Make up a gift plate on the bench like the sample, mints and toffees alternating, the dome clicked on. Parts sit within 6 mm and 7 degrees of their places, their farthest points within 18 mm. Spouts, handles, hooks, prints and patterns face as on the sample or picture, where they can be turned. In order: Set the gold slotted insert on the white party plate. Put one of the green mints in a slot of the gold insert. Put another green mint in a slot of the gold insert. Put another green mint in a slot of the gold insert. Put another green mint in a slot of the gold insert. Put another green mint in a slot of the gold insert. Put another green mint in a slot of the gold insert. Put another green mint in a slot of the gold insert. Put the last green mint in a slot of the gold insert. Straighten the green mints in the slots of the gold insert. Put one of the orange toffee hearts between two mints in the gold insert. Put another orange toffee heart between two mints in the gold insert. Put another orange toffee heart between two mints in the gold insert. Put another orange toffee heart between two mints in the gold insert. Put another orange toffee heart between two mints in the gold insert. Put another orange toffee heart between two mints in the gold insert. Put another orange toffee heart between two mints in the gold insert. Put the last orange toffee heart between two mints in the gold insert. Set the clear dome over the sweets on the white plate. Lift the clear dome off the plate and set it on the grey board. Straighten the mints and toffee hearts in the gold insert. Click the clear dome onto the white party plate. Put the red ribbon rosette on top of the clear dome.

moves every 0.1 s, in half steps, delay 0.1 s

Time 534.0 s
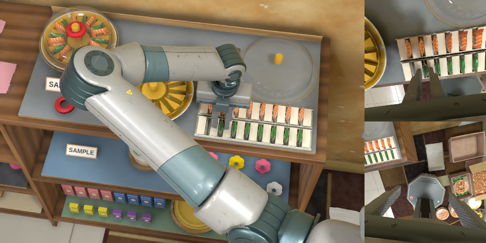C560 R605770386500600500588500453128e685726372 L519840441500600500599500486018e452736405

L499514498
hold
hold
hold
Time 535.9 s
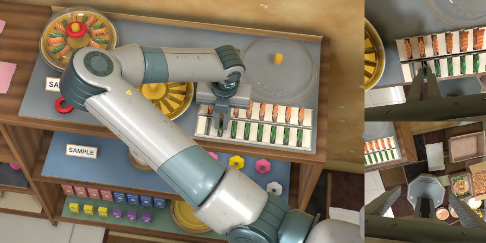C560 R604770386500600500588500453128e685726372 L519837441500600500599500486009e451735403

L485428500500508500500
L467440507500514500500e482476457
L431454519501528502500e474478445
L398462529501540502500e467484433
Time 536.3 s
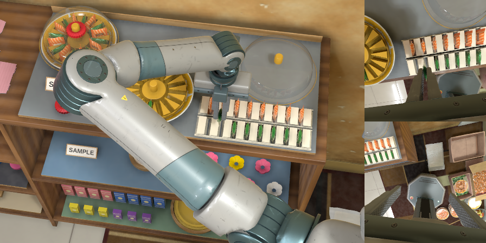C560 R605770386500600500588500453128e685726372 L516826442501600500598499481009e448731396

L370474539501550502500e463492427
L356486540500556500500e464502431
L348496544501560502500e469506442
L348500543501562502500e474508453
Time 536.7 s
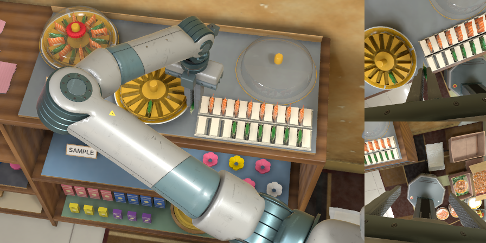C560 R604770386500600500588500453128e685726372 L498822447501600500591499458009e443730387

L350504542501560504500
L356510540501558502500
L383514533501546504500
L413518524501534504500
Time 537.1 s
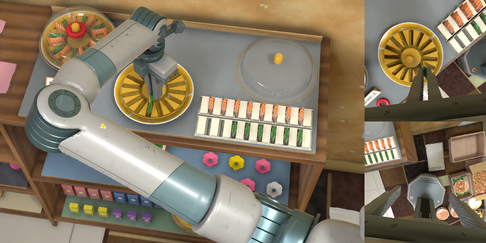C560 R605770386500600500588500453128e685726372 L471822455501600500568499427009e438733379

L452514513501520504500
L476508505
hold
hold
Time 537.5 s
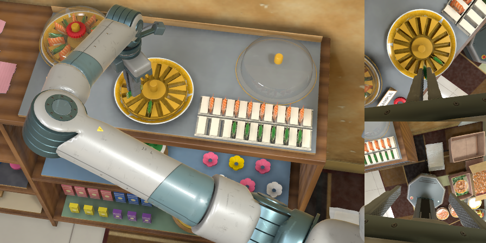C560 R605770386500600500588500453128e685726372 L462824458500600500559500419009e438735379

hold
L501526498
L501548498
L501558498
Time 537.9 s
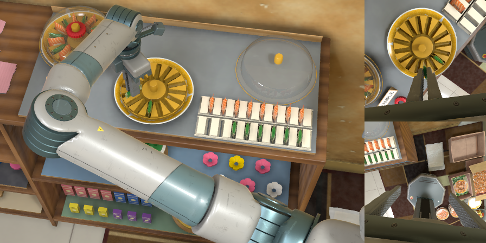C560 R605770386500600500588500453128e685726372 L462826458500600500559500419009e438736380

L499550498
L499534498
L501522498
L501512498
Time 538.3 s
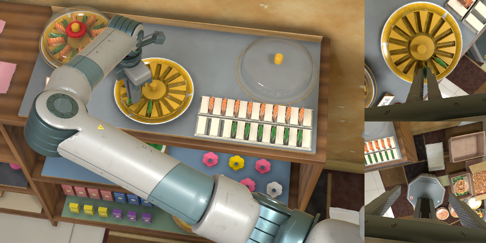C560 R604770386500600500588500453128e685726372 L462833458500600500559500419009e437738381

hold
hold
L501502498500500500509
hold
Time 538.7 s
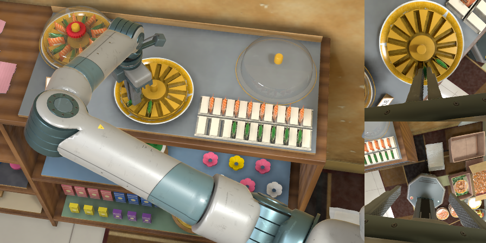C560 R605770386500600500588500453128e685726372 L462835458500600500559500419009e437739382

hold
hold
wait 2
L499474498
L503450497
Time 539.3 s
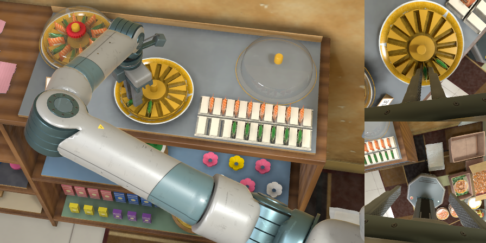C560 R605770386500600500588500453128e685726372 L462835458500600500559500419018e437739382

L515444494500496500500
L534456486500488500500
L568472477500476500500
L601480468500464500500
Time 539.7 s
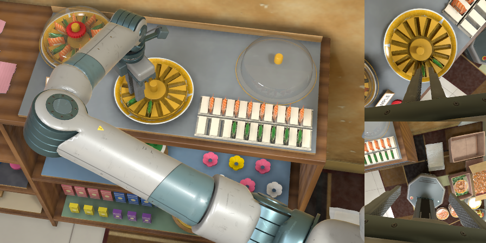C560 R605770386500600500588500453128e685726372 L467826457500600500564500423018e438735380

L626486461500458500500e516482520
L638492457500452500500
L643498456499452498500
L643502456499450498500
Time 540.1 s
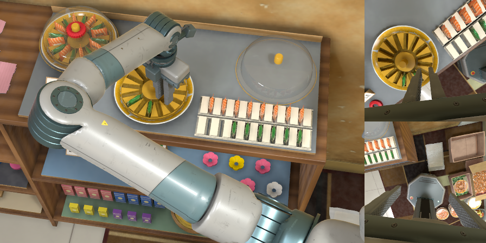C560 R605770386500600500588500453128e685726372 L488824451499600500581501442018e441733385

L641502456501452498500
L640504457499452498500e525538574
L626512461499456498500e527536574
L611522465499462498500e536518571
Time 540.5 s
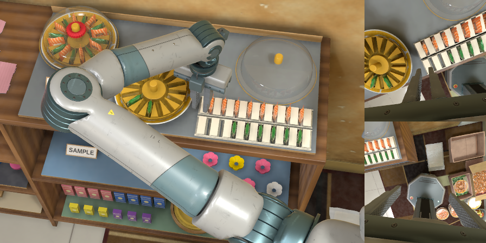C560 R605770386500600500588500453128e685726372 L511825444499600500594501466018e445738396

L595530469501466498500e553476562
L580540474501472498500e559460556
L565546480499478498500e554464551
L542552486e539488541
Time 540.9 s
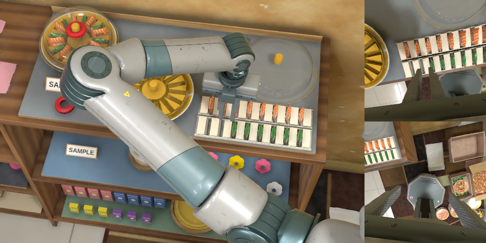C560 R605770386500600500588500453128e685726372 L525831440499600500598502483018e454733407

L523554494499494496500e523504529
L508550498e509512518
L501544498e504514513
L501532498e503512510
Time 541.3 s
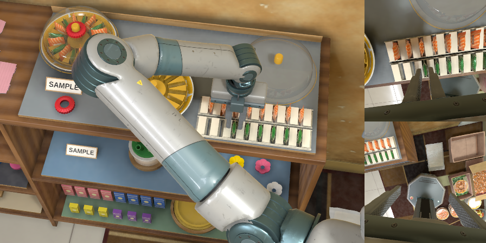C560 R604770386500600500588500453128e685726372 L528839440500600500599500485018e457735411

L501524498
L501514498
hold
hold
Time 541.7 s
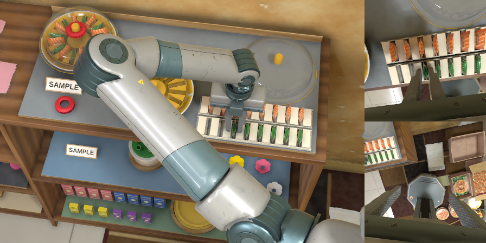C560 R605770386500600500588500453128e685726372 L528842440500600500599500485018e458736412

hold
L501500498500500500497
hold
L501500498500500500497
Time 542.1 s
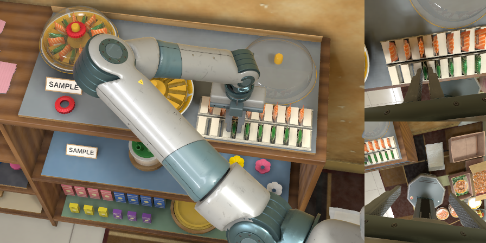C560 R605770386500600500588500453128e685726372 L528842440500600500599500485015e457736412

hold
L499502498500500500497
hold
L499502498501500502497
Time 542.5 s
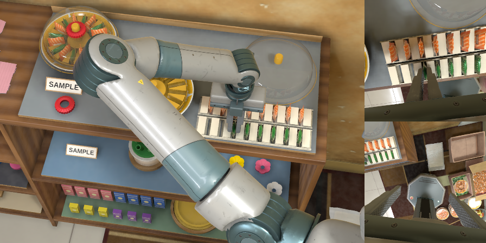C560 R605770386500600500588500453128e685726372 L528842440500600500599500485010e457736412

hold
L501498498
L501480496
L501456496
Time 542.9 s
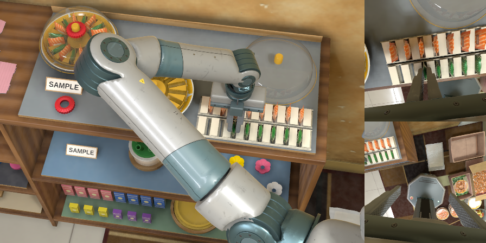C560 R605770386500600500588500453128e685726372 L528842440500600500599500485009e458736413

L501434496
L499422498
L487428504500494500500
L470438511500484500500
